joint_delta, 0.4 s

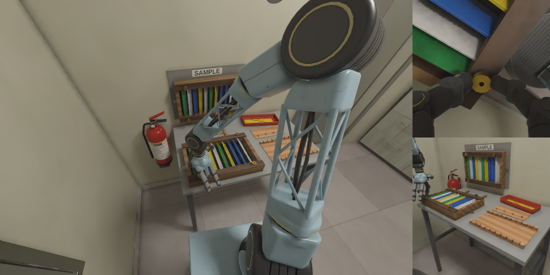R joints 22 23 49 136 -32 33 -163, 464 160 89, 0 0 -100, -82 -58 0, 20, tips 0 -22 175, 30 108 170, 0 21 177, -30 97 176. Torso joints 488. Base. Camera 21 191 797, 71 -10 -70, -15 -99 0

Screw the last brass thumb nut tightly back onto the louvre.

R445480433501551483714485t500513495i500500500m500480492r500500500 B500500500
